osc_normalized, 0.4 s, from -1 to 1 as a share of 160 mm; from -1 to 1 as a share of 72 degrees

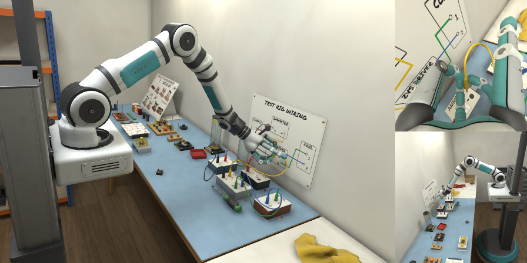R 779 -65 164, 62 -56 -55, -57 17 -81, 5, tips 0 -2 132, 100 -32 140, 13 16 130, -6 5 131, -89 -29 145. Base. Camera -39 -802 665, 47 80 -36, 87 -48 7

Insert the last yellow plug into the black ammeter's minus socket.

[0.003, -0.003, -0.386, -0.007, -0.027, -0.012, 0.99, 0.000, 0.000, 0.000, 0.000, 0.000, 0.000, 0.000, 0.000, 0.000, 0.000, 0.000, 0.000, 0.000, 0.000, 0.000, 0.000, 0.000, 0.000]
